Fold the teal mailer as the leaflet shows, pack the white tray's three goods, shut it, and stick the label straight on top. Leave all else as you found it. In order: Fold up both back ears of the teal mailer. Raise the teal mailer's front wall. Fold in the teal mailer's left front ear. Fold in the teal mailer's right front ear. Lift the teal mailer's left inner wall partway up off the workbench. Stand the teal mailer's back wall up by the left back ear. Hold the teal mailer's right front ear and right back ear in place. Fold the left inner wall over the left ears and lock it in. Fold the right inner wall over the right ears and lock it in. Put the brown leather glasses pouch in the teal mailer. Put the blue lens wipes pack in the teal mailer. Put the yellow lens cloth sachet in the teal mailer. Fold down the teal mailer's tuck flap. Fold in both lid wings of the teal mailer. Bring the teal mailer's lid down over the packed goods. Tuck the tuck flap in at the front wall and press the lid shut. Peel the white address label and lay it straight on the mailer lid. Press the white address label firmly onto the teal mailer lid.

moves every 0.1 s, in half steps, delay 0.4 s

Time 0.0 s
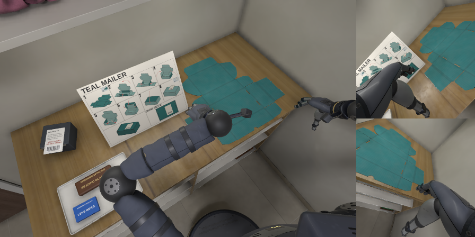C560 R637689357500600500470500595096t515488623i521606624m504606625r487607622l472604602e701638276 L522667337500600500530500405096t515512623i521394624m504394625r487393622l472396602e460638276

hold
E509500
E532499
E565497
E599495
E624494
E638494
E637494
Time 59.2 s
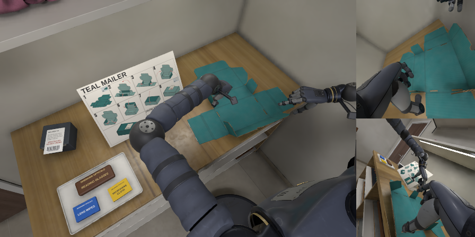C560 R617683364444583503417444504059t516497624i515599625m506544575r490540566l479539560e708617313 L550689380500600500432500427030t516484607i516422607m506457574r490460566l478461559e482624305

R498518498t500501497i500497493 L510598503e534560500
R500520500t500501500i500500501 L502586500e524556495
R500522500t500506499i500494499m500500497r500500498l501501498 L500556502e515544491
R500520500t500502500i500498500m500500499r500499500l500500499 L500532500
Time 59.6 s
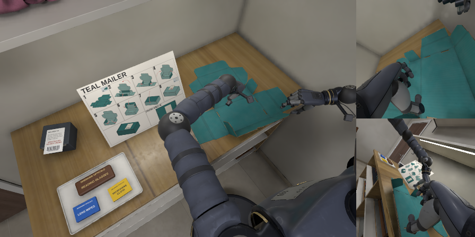C560 R618687365444583503417444504033t516515610i516582616m506544575r490541566l478539560e707619315 L567700387500600499432499426030t516484607i516422607m506457574r490460566l478461559e498631313

R500520500t500505499i500494498m500500498r500500498l500500498 L498524500
R500520500t500497500i500502498m500500502r500500501l500500501 L498528498e508524494
R500522502i500502498 L498536498e509534490
R500518506t500496500 L498538500e507532490
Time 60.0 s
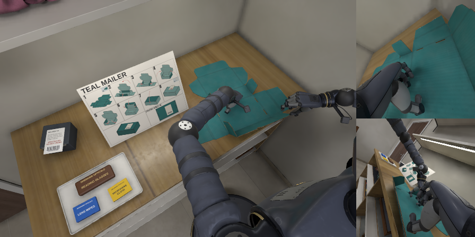C560 R618692364444583502417444504029t516517608i516578611m506544574r490541566l479539560e706621316 L568717387500600499432499426030t516484607i516422607m506457574r490460566l478461559e504642312

R500512508 L498540500i500501501
hold
Lt501501501
hold
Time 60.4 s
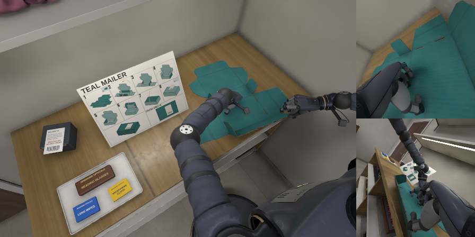C560 R618696363444583503417444504027t516518607i516576608m506544574r490540565l478539559e705622318 L568718387500600500433500426029t515483606i516422607m506457574r490460566l478461559e505645311

hold
Lt501501501
R501504512 Li500501502
R501506516
hold
R499506512 Lt501501501
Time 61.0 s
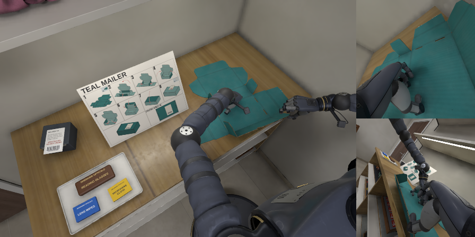C560 R618697363444583503417444504030t516516607i516578608m506544575r490540566l478539560e705623319 L568718387499600500433500426029t516484607i516422607m506457574r490460566l478461559e506646311

L498540498
hold
hold
R508502508
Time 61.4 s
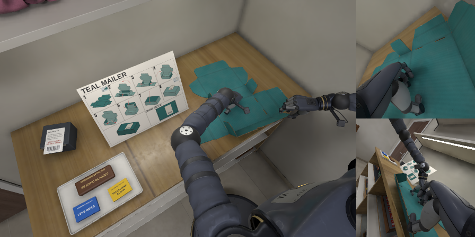C560 R618697364444583503417444504030t516516607i516578608m506544575r490540566l478539560e705624319 L568718388500600500433500426030t516484607i516422607m506457574r490460566l478461559e506646311

R518502509
R518504509
R510506509
hold
hold
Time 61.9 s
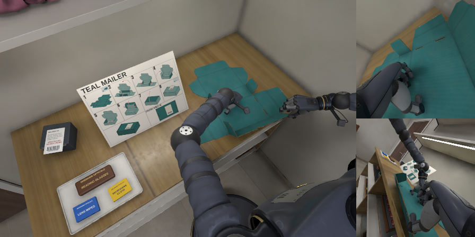C560 R619697365444583503417444504030t516516607i516578608m506544575r490540566l478539560e705623319 L568718388500600500433500426030t516484607i516422607m506457574r490460566l478461559e506646311

R500504508
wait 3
R500506508
hold
hold
R500508508
R502526508500498506500
R503546512499500512500
R501548524499500512500
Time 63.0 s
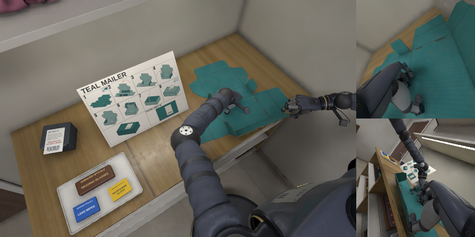C560 R620697365444583503417444504030t516516607i516578608m506544575r490540566l478539560e705623318 L568718388500600500433500426030t516484607i516422607m506457574r490460566l478461559e505646311

R498538534499500510500 Lt502501500
R496516538500500506500
R496496538500500504500 Li499500502
R494488538
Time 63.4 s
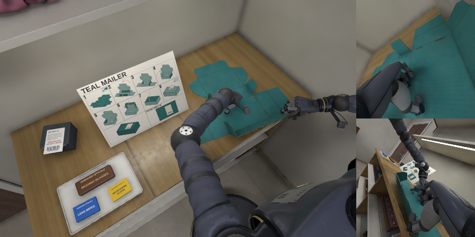C560 R621702365441580503420440503030t516516607i516578608m506544575r490540566l478539560e704626321 L568718388500600500433500426030t516484607i516422607m506457574r490460566l478461559e506646311

R492492538
R488498545
R481502549
R471502547498500492500t499500499e478504529
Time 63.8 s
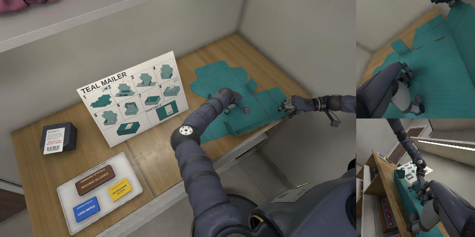C560 R620705371436577503423436503030t516516607i516578608m506544575r490540566l478539560e700631325 L568718388500600500433500426030t516484607i516422607m506457574r490460566l478461559e505646311

R460500542497500484500e481500525
R450500533499500480500t499501499e483494523 Li500499502
R447502523499500478500 Li499499502
R445500513499500482500 Lt502500501
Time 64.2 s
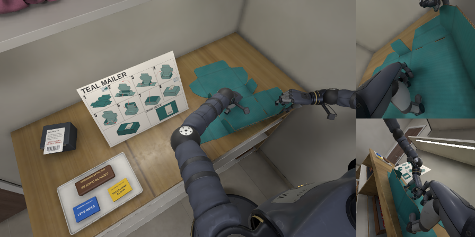C560 R617703379436577503423436503030t517516607i516578608m506544575r490540566l478539560e697634328 L568718388500600501432500426030t516484607i516422607m506457574r490460566l478461559e505646311

R448504503499500486500t499500500
R453506487498494492500
R459506474498484498500
R470508462500478500500
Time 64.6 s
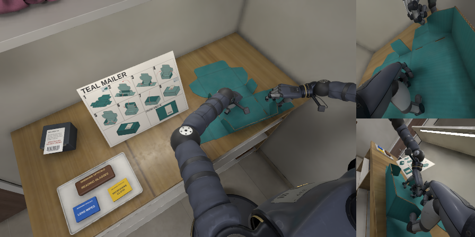C560 R608702385447585502415447503029t516516607i516578608m506544575r490540566l478539560e693633334 L568718388500600501432500426030t516484607i516422607m506457574r490460566l478461559e505646311

R480512455500474500500 Li499499502
R489514451498472500500
R496514456498472500500t501499500
R500514460498474500500
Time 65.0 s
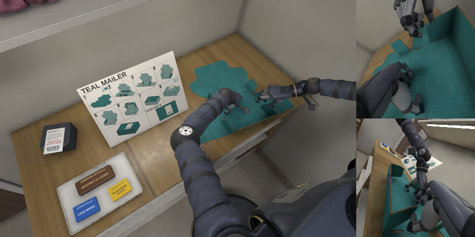C560 R598702381453588499412453499029t515516607i516578608m506544575r490540566l478539560e690633338 L568718387500600501432500426030t516484607i516422607m506457574r490460566l478461559e505646311

R502512470498480500500
R499496510498496500500t501499500
R497476550498514500500t501500500
R498462568500524500500t501500500
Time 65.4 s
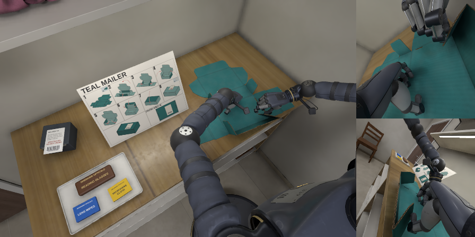C560 R595704369454588490414453481029t515516607i516578608m506544575r490540566l478539560e688633339 L568718387500600501432500426030t516484607i516422607m506457574r490460566l478461559e505646311

R503456564500528500500 Lt501501501
R511454557500530502500
R519454551498530500500
R526456545499520488500
